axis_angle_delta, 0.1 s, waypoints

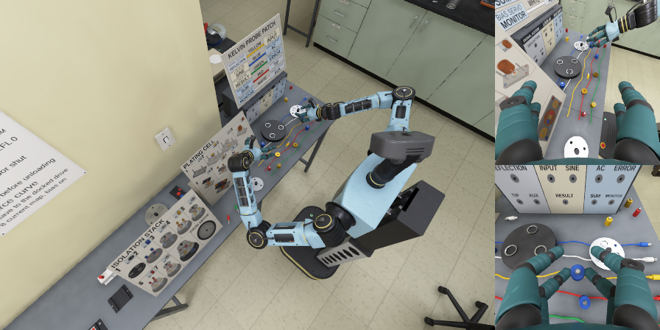R 537 -302 963, 74 1 -67, 2 -100 0, 37, tips 19 -27 131, 19 27 131, -19 18 130, -19 -17 130. L 519 87 1094, 16 -80 -58, -95 -28 12, 112, tips 19 66 131, 19 -66 131, -19 -66 131, -19 66 131. Base. Camera 158 556 2067, 31 -33 -89, -74 -67 -1

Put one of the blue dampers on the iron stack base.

right position: 6.5 8.8 -0.1; rotation: 0.03 -0.02 1.00 11.4; gripper: 3.7; thumb: 0.0 -0.1 0.0; index: 0.0 0.0 0.0; middle: 0.0 -1.3 -0.5; ring: 0.0 1.3 -0.5
left position: 0.0 0.0 0.0; rotation: -0.78 -0.49 -0.39 0.1
base: 0.0 0.0 0.0
